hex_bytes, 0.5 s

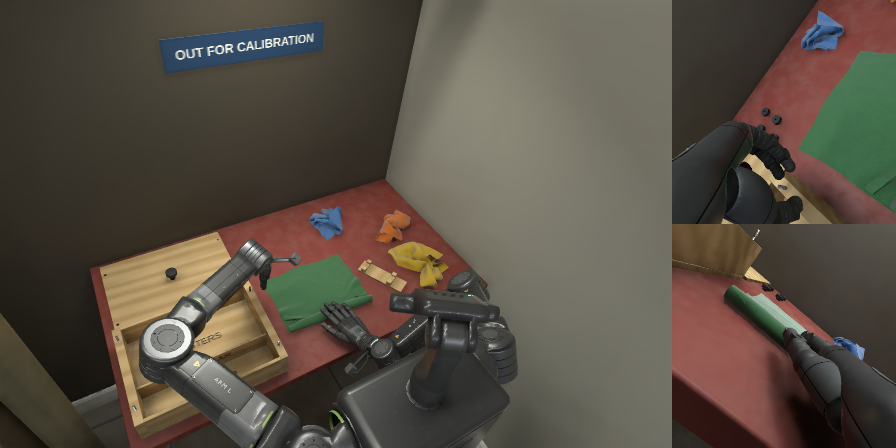R 112 1209 737, -26 90 34, -54 -43 72, 31, tips 55 103 75, 27 144 96, 4 153 102, -17 144 97, -40 125 82. L -122 1003 783, 1 100 -8, 8 -8 -99, 24, tips 15 -27 124, 24 -67 125, 7 -67 125, -10 -40 66, -21 -39 59. Base. Camera 2026, 6 69 72, 100 -9 0

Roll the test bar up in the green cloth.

7E18C087C800800800AE68008008008008008008008008008008008007F97FA802800800800800800800BF0800800800800800800800800800800800800800800800800800800
